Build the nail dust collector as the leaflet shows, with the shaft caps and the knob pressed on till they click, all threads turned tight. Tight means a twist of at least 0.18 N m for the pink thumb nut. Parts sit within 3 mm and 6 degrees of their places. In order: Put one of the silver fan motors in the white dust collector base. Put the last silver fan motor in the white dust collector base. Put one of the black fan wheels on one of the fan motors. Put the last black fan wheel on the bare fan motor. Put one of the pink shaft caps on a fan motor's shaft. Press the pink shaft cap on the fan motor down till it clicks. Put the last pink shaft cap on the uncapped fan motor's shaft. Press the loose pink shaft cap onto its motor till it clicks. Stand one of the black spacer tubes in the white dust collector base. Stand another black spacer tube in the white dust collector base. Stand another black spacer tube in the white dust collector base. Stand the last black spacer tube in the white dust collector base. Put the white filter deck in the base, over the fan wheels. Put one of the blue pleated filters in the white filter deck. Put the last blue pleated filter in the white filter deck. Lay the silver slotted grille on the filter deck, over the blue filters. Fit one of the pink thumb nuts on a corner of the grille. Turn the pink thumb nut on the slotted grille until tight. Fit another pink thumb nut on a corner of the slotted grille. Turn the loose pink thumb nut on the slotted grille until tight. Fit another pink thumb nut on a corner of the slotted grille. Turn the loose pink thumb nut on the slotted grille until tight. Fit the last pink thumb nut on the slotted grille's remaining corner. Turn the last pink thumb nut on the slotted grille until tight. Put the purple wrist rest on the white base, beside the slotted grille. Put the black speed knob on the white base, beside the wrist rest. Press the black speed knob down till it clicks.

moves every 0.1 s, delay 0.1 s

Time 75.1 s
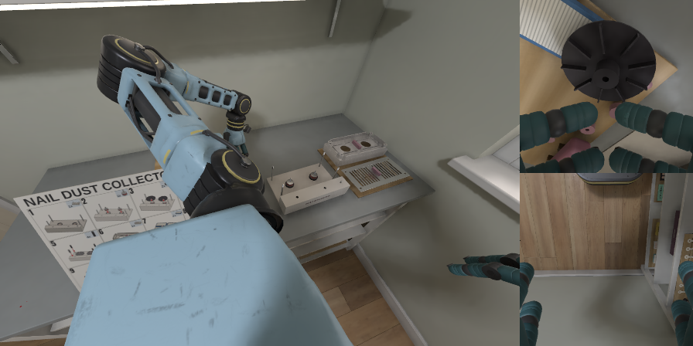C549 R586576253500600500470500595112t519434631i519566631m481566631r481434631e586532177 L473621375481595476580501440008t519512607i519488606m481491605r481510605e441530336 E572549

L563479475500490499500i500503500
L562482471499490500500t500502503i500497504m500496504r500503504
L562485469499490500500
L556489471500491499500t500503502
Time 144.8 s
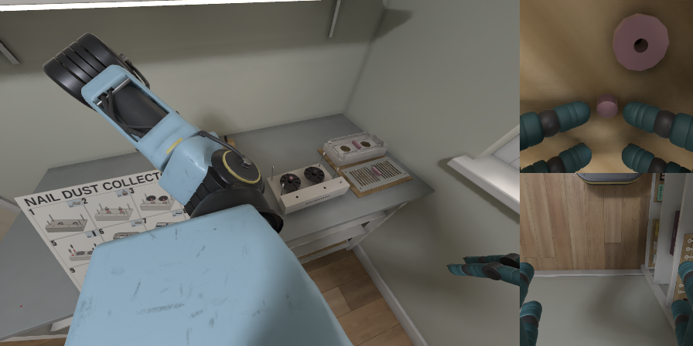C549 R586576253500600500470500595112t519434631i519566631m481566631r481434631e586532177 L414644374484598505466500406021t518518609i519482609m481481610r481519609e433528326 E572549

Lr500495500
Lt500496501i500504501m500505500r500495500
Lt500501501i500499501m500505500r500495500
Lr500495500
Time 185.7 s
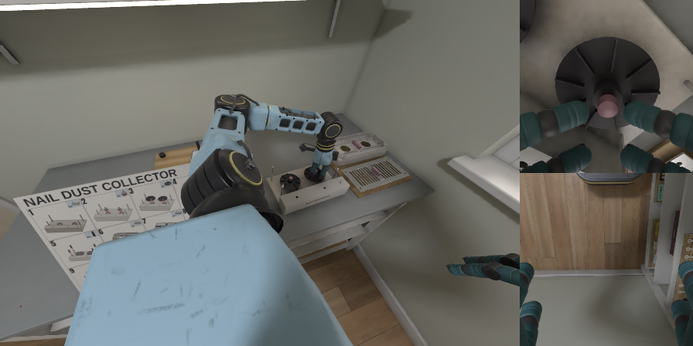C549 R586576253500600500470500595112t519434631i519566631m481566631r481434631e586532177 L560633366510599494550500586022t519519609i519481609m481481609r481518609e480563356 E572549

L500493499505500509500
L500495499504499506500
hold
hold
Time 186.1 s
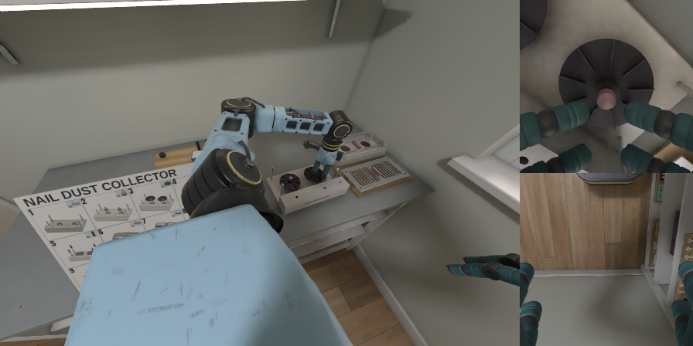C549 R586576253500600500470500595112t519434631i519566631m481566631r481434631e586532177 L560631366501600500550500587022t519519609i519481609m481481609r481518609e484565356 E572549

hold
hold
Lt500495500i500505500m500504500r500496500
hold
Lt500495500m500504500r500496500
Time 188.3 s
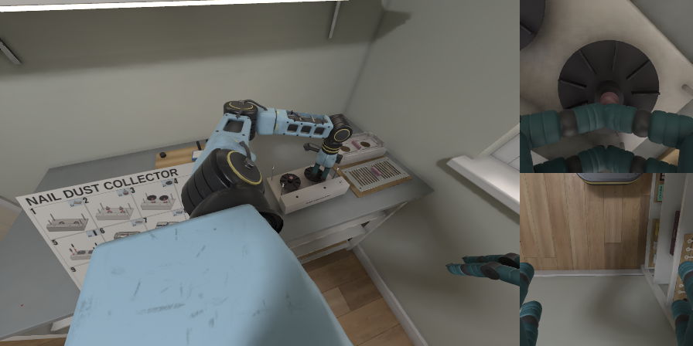C549 R586576253500600500470500595112t519434631i519566631m481566631r481434631e587532178 L560634366500600501550499587000t519503605i519494605m481495607r481505607e486567357 E572549

hold
hold
L499497500
L498483500
L489472503
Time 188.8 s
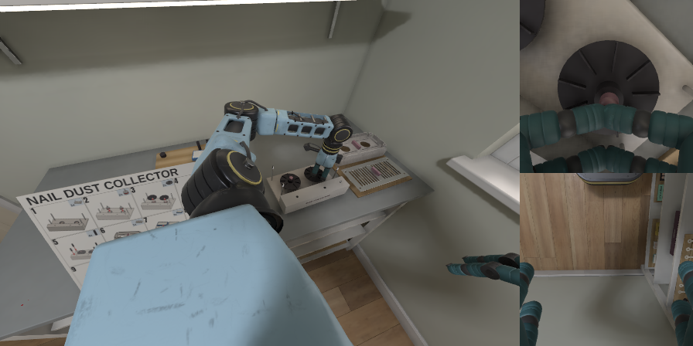C549 R586576253500600500470500595112t519434631i519566631m481566631r481434631e587532178 L560634367500600501550499587000t519503605i519494605m481495607r481505607e486567357 E572549

L478465505t500489491i500518484m500516485
L461471508
L449481511
L449492513
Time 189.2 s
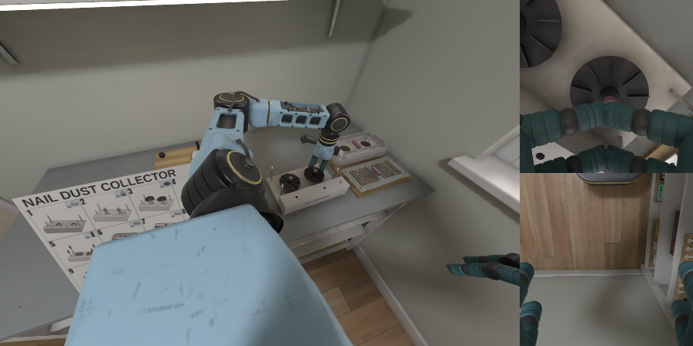C549 R585576253500600500470500595112t519434631i519566631m481566631r481434631e586532176 L554625367501600500550499586000t519503608i519494608m481495607r481505607e478560356 E572549

L456498512
L471500507
Lt500491492i500515487m500512489r500488489
Lt500495495i500510492m500507493r500493493
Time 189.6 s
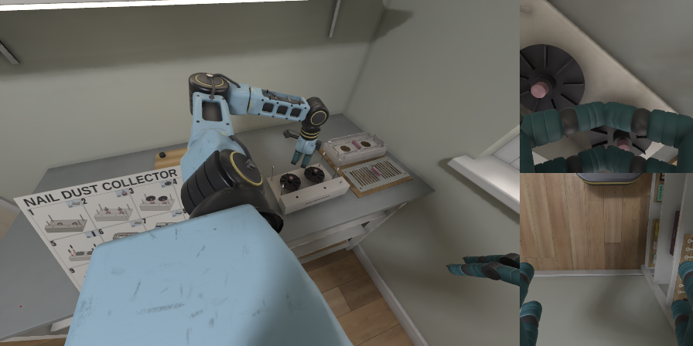C549 R586576253500600500470500595112t519434631i519566631m481566631r481434631e586532177 L540624372501600500550499586000t519503608i519494608m481495607r481505607e467549355 E572549

Lt500498498i500505496m500503497r500497497
Lt500501500i500500499m500498500r500502500
Lt500501500i500499499m500497500r500503500
Lt500503502i500497502m500496503r500504503
Lt500515515i500486515m500485515r500515515
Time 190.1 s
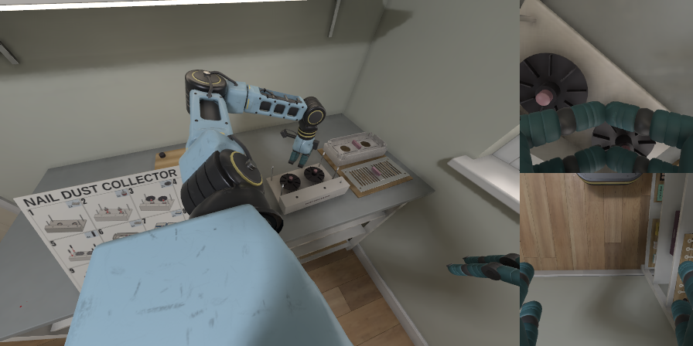C549 R586576253500600500470500595112t519434631i519566631m481566631r481434631e586532177 L538624372500600500550500586000t519506608i519492608m481492608r481507607e466548354 E572549

Lt500537524i500464524m500464525r500536525
Lt500553521i500447522m500448522r500552522
Lt500547509i500451511m500452511r500548511
Lt500528500i500468501m500469501r500531501
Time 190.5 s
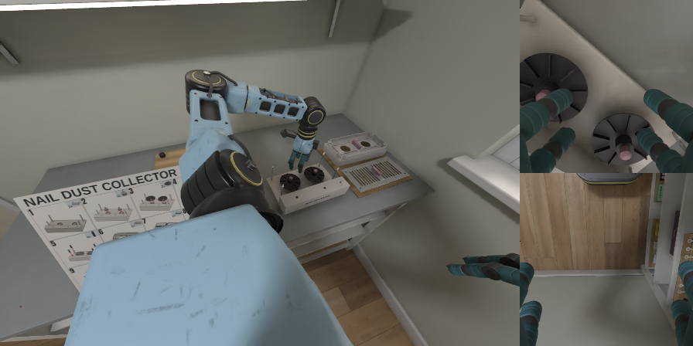C549 R586576253500600500470500595112t519434631i519566631m481566631r481434631e586532177 L538624372500600500550500586075t519547634i519456633m481456633r481544633e466548354 E572549

Lt500512497i500485497m500485497r500515497
hold
Li500498499r500503499
L496498503t500489500i500511500m500511500r500489500
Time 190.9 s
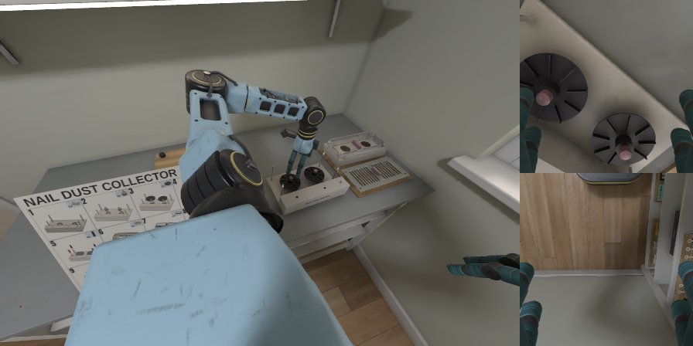C549 R586576253500600500470500595112t519434631i519566631m481566631r481434631e586532177 L538624372500600500550500586112t518567631i519433631m481434631r481566631e466548354 E572549

L489495510t500488500i500512500m500512500
L481492518500497500500t500488500i500511500m500512500r500488500
L476490522500492499500t500489499i500509499m500510499r500490499
L473490525499486498500t500488500i500510499m500511500r500489500
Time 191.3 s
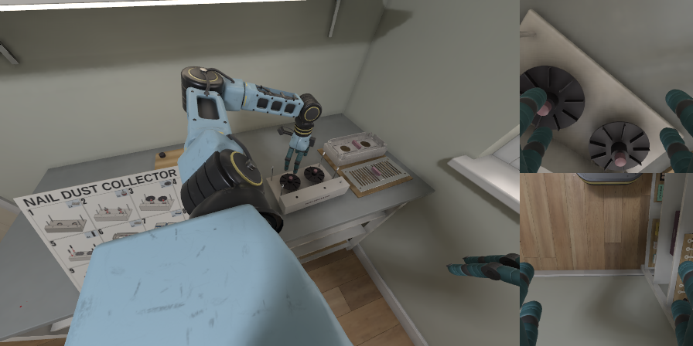C549 R586576253500600500470500595112t519434631i519566631m481566631r481434631e586532177 L535622376500600500549500587093t519554631i519445632m481445631r481555631e464546354 E572549

L472491524499483497500t500488500i500510499m500511500r500489500
L472493523499481497500t500487500i500511500m500512500r500488500
L471494522499481497500t500488500i500512500m500511500r500489500
L470495521500481497500t500488500i500512500m500511500r500489500
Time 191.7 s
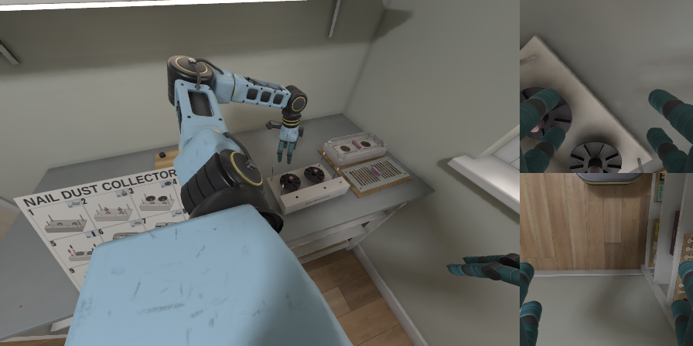C549 R586576253500600500470500595112t519434631i519566631m481566631r481434631e586532177 L526620384504600499531500595067t519539631i519456631m481458631r481542631e460541351 E572549

L470495520500480497500t500488500i500512500m500512500r500488500
L469496519500480497500t500488500i500512500m500512500r500488500
L468496518500480497500t500489500i500512500m500512500r500488500
L467495517500481497500t500495500i500512500m500512500r500488500
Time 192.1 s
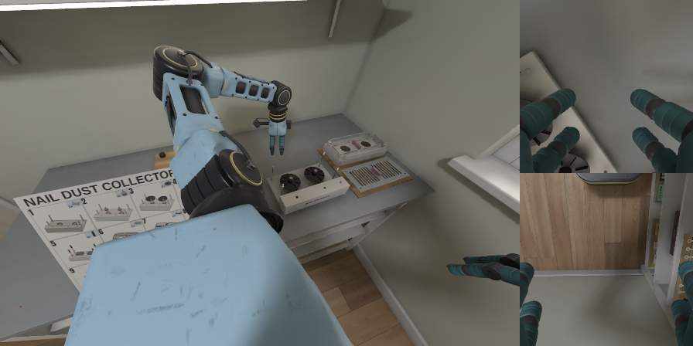C549 R586576253500600500470500595112t519434631i519566631m481566631r481434631e586532176 L516618391508600500509500600039t519525631i519469631m481470631r481530631e455536348 E572549

L467495516500481497500t500496500i500505500m500506500r500494500
L468495516500481497500i500506500m500505500r500495500
L468496517501480497500t500496499i500504499m500504499r500496499
L468497517501480498500t500494498i500509497m500509497r500491497
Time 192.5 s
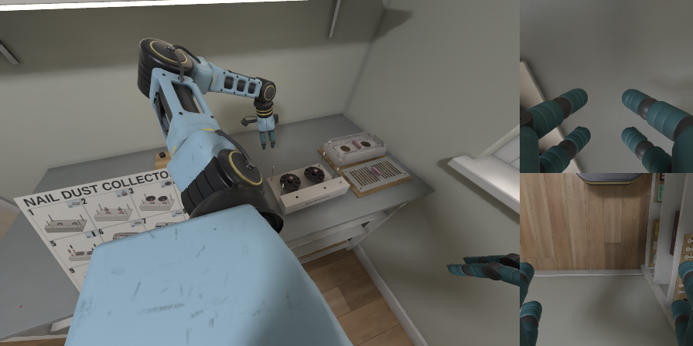C549 R586576253500600500470500595112t519434631i519566631m481566631r481434631e586532177 L505617398512599502484500599024t519519631i519479631m481479631r481520631e451532344 E572549

L468498517501480498500t500501500i500502500m500501500r500499500
L468498517501481497500t500502501
L468499517501481497500
L468499517502481497500
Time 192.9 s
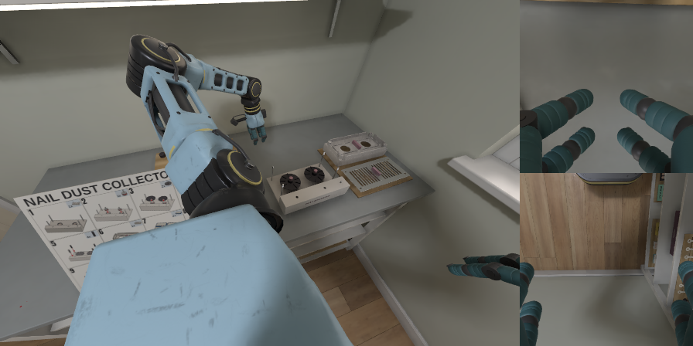C549 R586576253500600500470500595112t519434631i519566631m481566631r481434631e586532176 L496617403514599505465500594021t519519631i519481631m481482631r481518631e449531343 E572549

L468500517502480498500
L468501517502480498500
L468501517502480498500
L468502517502481497500
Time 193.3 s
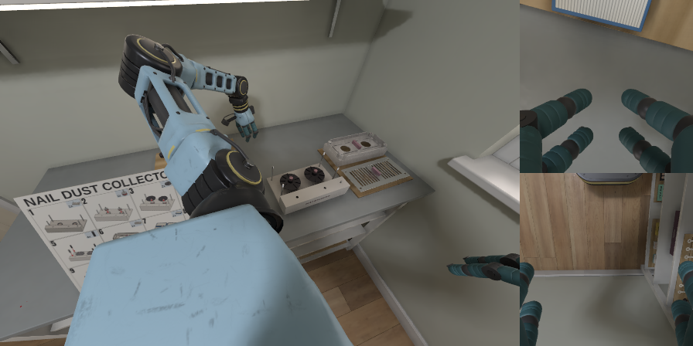C549 R586576253500600500470500595112t519434631i519566631m481566631r481434631e586532177 L485617409515598510445500583023t519520631i519481631m481481631r481519631e447531341 E572549

L468502517502481498500
L467503518502482498500
L464504520503484499500
L461506522502488499500
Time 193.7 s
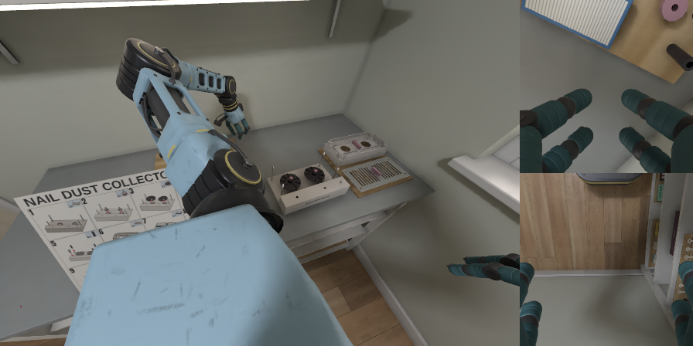C549 R586576253500600500470500595112t519434631i519566631m481566631r481434631e586532176 L473619417515598515427501568023t519520631i519481631m481481631r481519631e446533341 E572549

L458508523
L461510521
L468511517
L479509511
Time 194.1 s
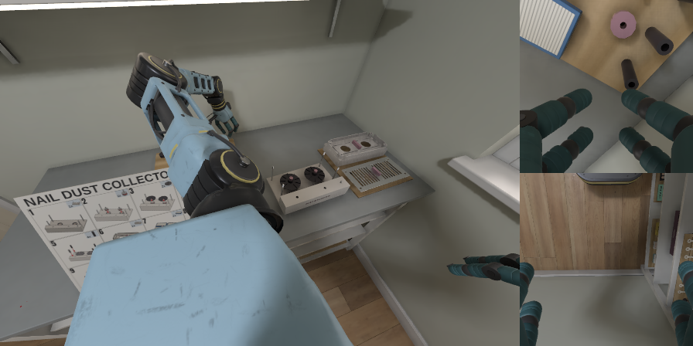C549 R586576253500600500470500595112t519434631i519566631m481566631r481434631e587532176 L462621424515597517423501564023t519520631i519481631m481481631r481519631e446538343 E572549

L489505505
hold
hold
hold
hold
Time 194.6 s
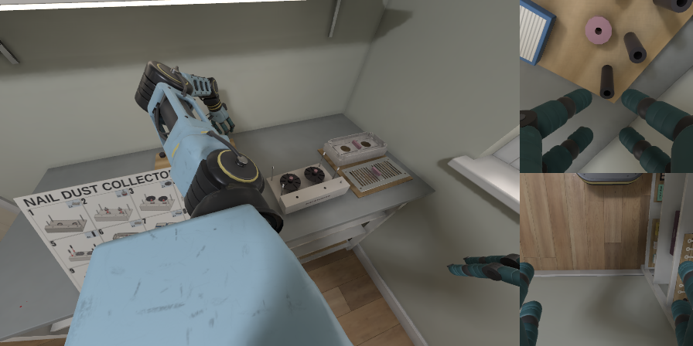C549 R586576252500600500470500595112t519434631i519566631m481566631r481434631e586532176 L458623426515597517423500564023t519520631i519481631m481481631r481519631e448542345 E572549

L503507503
L505515506501500500500
L506520506
L504519504
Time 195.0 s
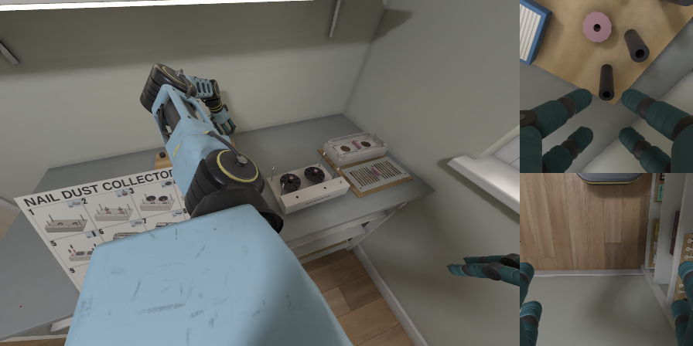C549 R586576253500600500470500595112t519434631i519566631m481566631r481434631e586532176 L459627428515597517423500564023t519520631i519481631m481481631r481519631e450545347 E572549

L501512501
L500506499
hold
Lt500495500i500505500m500505500r500495500
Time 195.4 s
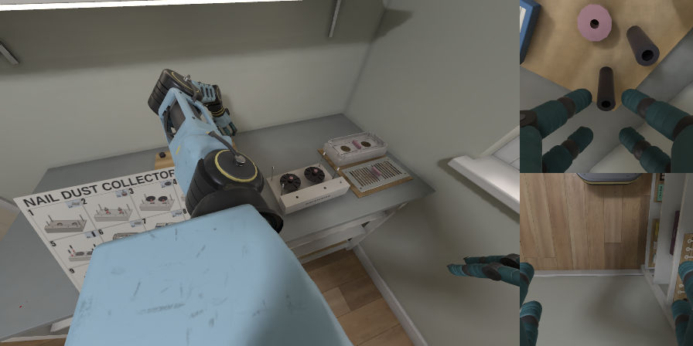C549 R586576252500600500470500595112t519434631i519566631m481566631r481434631e586532176 L460631428515597518423500564023t519520631i519481631m481481631r481519631e451547348 E572549

hold
Lt500495500i500505500m500506500r500495500
Lt500494500i500505500m500506500r500494500
Lt500495500i500505500m500505500r500495500
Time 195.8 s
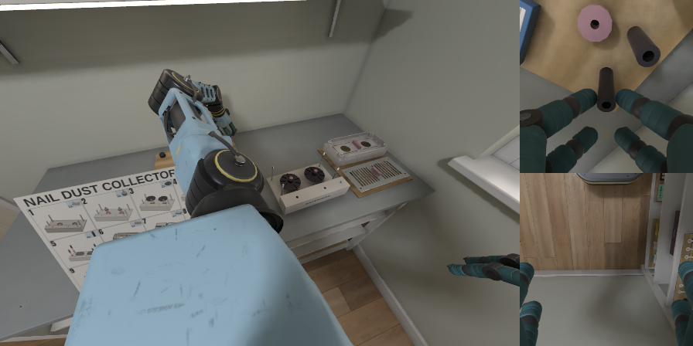C549 R586576252500600500470500595112t519434631i519566631m481566631r481434631e586532176 L460631428514597518423500564013t519515631i519485631m481486631r481515631e451547348 E572549

Lt500494500i500505500m500506500r500495500
Lt500500499i500500499m500506500r500494500
Li500500499m500506500r500495500
Lt500501499m500505500r500495500
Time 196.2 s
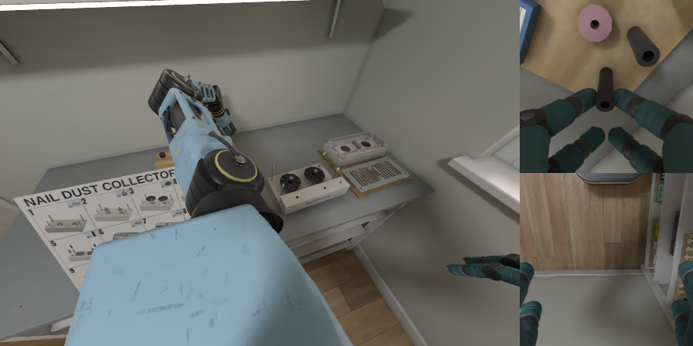C549 R586576252500600500470500595112t519434631i519566631m481566631r481434631e586532176 L460631428514597518423500564011t519512632i519485632m481492631r481509631e451547348 E572549

Lt500493498i500509497m500505497r500496497
Lt500489497i500514495m500509494r500491494
Lt500487496i500518493m500513492r500487492
hold
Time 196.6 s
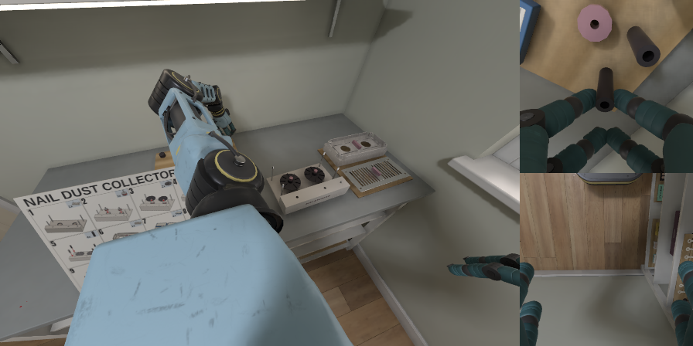C549 R586576252500600500470500595112t519434631i519566631m481566631r481434631e586532176 L460631428514597518423500564008t519511631i519486631m481495630r481507630e451547348 E572549

Lt500490496r500488494
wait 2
L500485498
L501472496500501500500
L507462487500506500500
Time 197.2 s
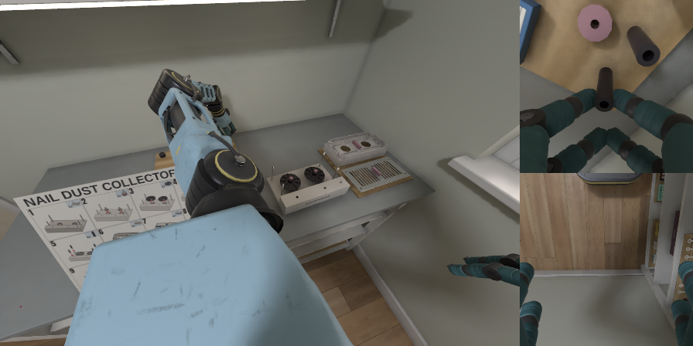C549 R586576252500600500470500595112t519434631i519566631m481566631r481434631e586532176 L460630428514597518423500564007t519510631i519486631m481495630r481506630e451546347 E572549

L516459477500513500500
L528458471500519500500
L537457468499522500500e488472483
L545460468499523499500e493475486
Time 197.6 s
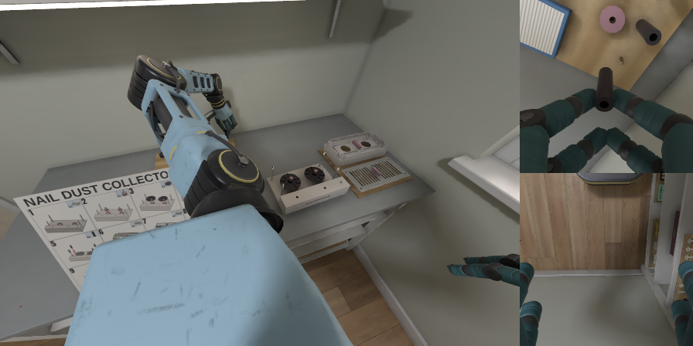C549 R586576252500600500470500595112t519434631i519566631m481566631r481434631e587532176 L465618423516597516431499572007t519510631i519486631m481495630r481506630e445538342 E572549

L550464468499524499500
L553470466499525499500
L554475462499525499500
L552481457498525499500
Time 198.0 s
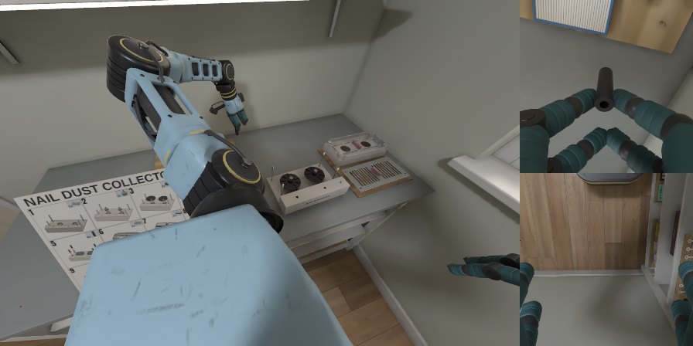C549 R586576253500600500470500595112t519434631i519566631m481566631r481434631e586532177 L480606413519597512452499588007t519510631i519486631m481495630r481506630e443530337 E572549

L550485453499524499500
L547489448499524500500
L544493445499524500500
L540496442499525500500e498495495
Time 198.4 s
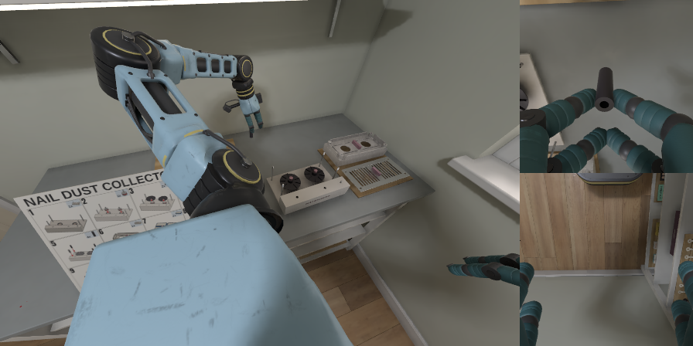C549 R586576253500600500470500595112t519434631i519566631m481566631r481434631e586532177 L499600396521598505481499598007t519510631i519486631m481495630r481506630e441526334 E572549

L537500440498525499500e497496495
L533503438498523499500e498497496
L529507440498521499500e499498498
L523510449499515499500
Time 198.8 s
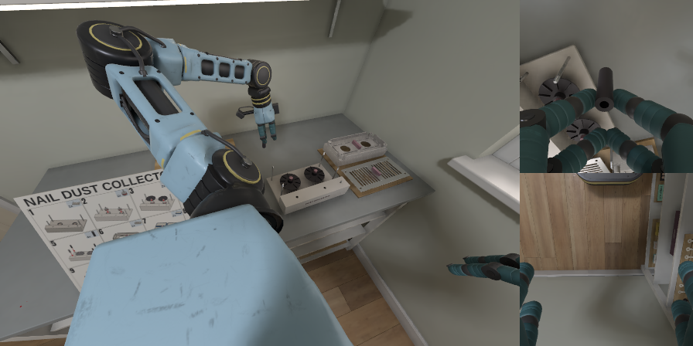C549 R586576253500600500470500595112t519434631i519566631m481566631r481434631e586532177 L511600377521598498507500600007t519510631i519486631m481495630r481506630e440525332 E572549

L516512461
L509510476
hold
hold
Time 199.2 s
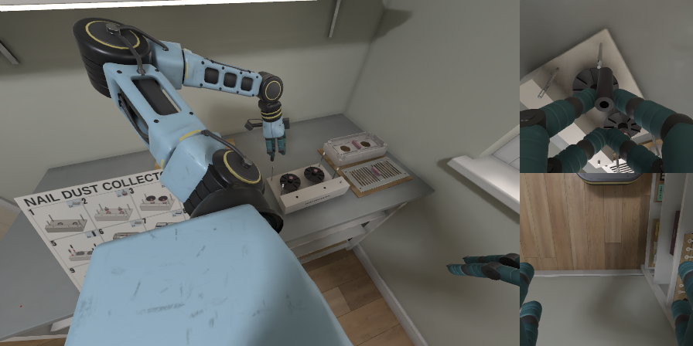C549 R586576253500600500470500595112t519434631i519566631m481566631r481434631e586532177 L516603365521598496517500599007t519510631i519486631m481495630r481506630e440524332 E572549

L500500497499500500500
hold
hold
L500503498
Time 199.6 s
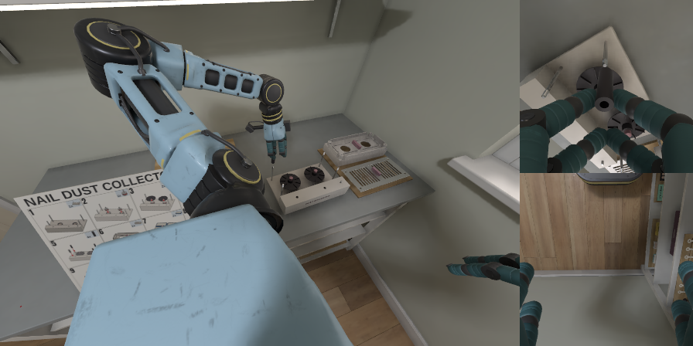C549 R586576253500600500470500595112t519434631i519566631m481566631r481434631e586532177 L516604364521598495517501598007t519510631i519486631m481495630r481506630e441524333 E572549

L500507498
L499509498
L499509498
L499508498
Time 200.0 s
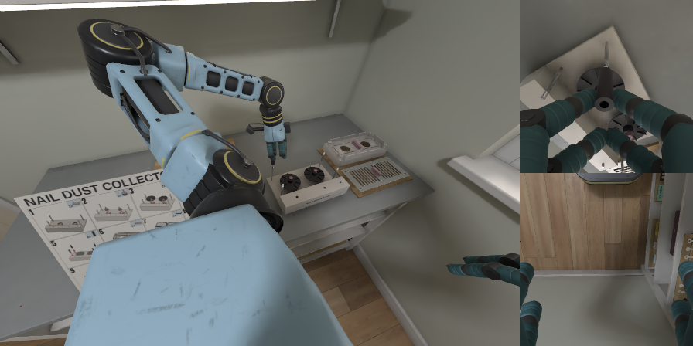C549 R586576253500600500470500595112t519434631i519566631m481566631r481434631e586532177 L516606364521598495517501598007t519510631i519486631m481495630r481506630e441525333 E572549

L499508498
L499507499
L500507499
hold
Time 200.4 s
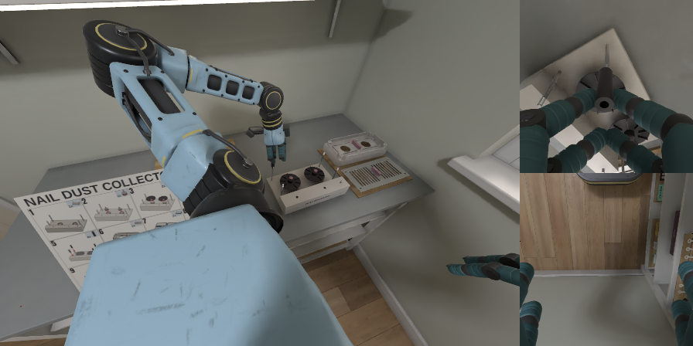C549 R586576253500600500470500595112t519434631i519566631m481566631r481434631e586532177 L516609364521598495517501598007t519510631i519486631m481495630r481506630e442525334 E572549

hold
hold
hold
L499506499
L499513499
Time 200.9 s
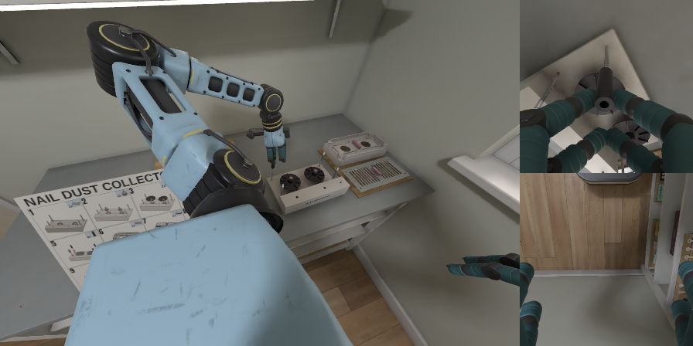C549 R586576253500600500470500595112t519434631i519566631m481566631r481434631e586532177 L516610364521598495517501598007t519510631i519486631m481495630r481506630e442526335 E572549

L499521499
L499526499
L499529499
L499530499
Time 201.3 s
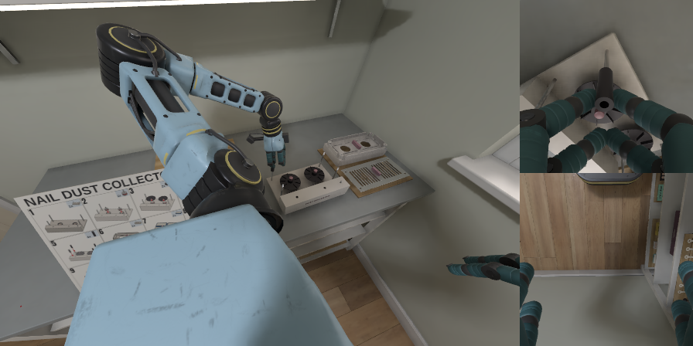C549 R586576253500600500470500595112t519434631i519566631m481566631r481434631e586532177 L516616364521598495517502598007t519510631i519486631m481495630r481506630e443527337 E572549

L499530499501500500500
L499527499
L499521498
L499515499
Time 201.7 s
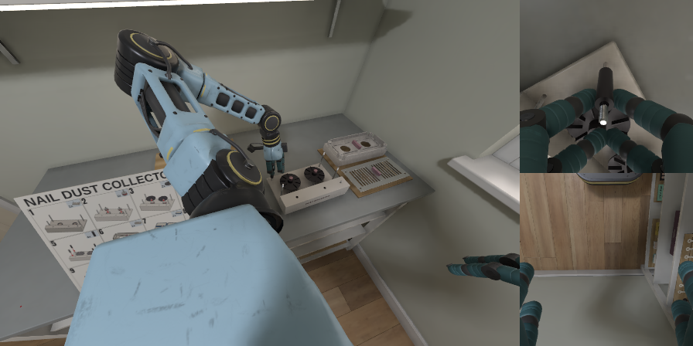C549 R586576253500600500470500595112t519434631i519566631m481566631r481434631e586532177 L516626364521598495517501598007t519510631i519486631m481495630r481506630e447530340 E572549

hold
hold
hold
hold
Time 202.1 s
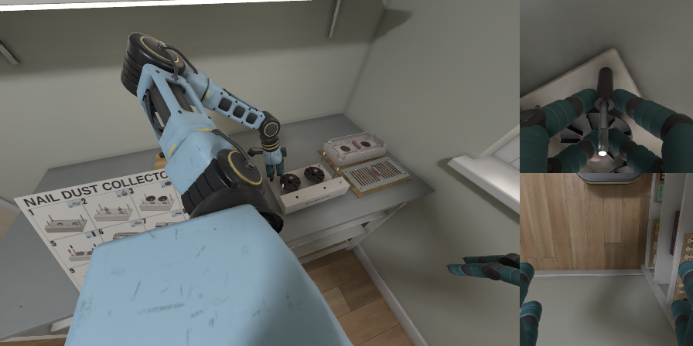C549 R586576253500600500470500595112t519434631i519566631m481566631r481434631e586532177 L516630364521598495517501598007t519510631i519486631m481495630r481506630e448531342 E572549

Lt500492497i500513495m500509496r500491496
Lt500497499i500505499m500503499r500497499
Lt500501500i500499500m500499500r500501500
Lt500503500i500497500m500497500r500503500
Lt500505500i500495500m500495500r500505500
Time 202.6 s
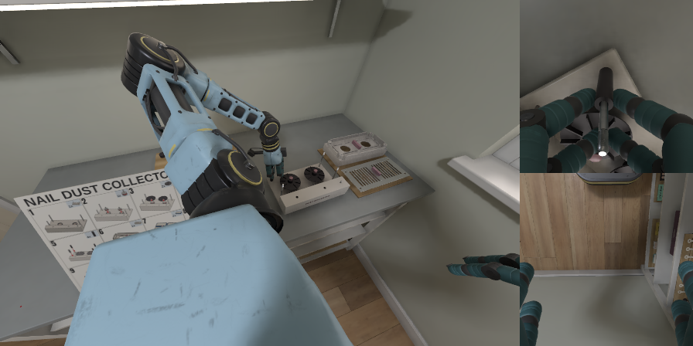C549 R586576253500600500470500595112t519434631i519566631m481566631r481434631e586532177 L516630364521598495517501598011t519512631i519484632m481493630r481508630e448531342 E572549

Lt500508499i500493499m500490500r500509500
Lt500506500i500496500m500490501r500509501
Li500500499
L499497499
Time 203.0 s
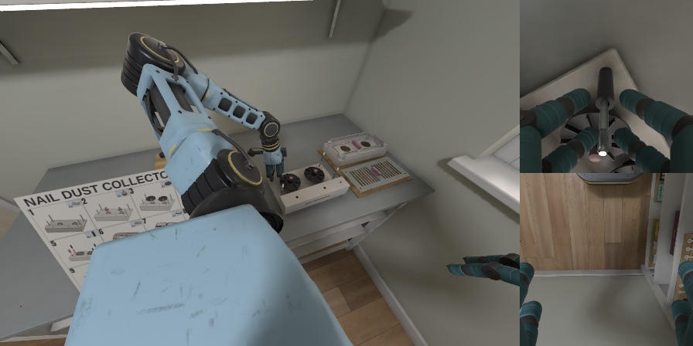C549 R586576253500600500470500595112t519434631i519566631m481566631r481434631e586532177 L516630364521598495517501598023t519519631i519479631m481484631r481516631e448531342 E572549

L499485499m500498500r500502500
L500471499t500501500i500500499m500497500r500503500
L499459500i500499500m500498500r500502500
L497455502i500499500
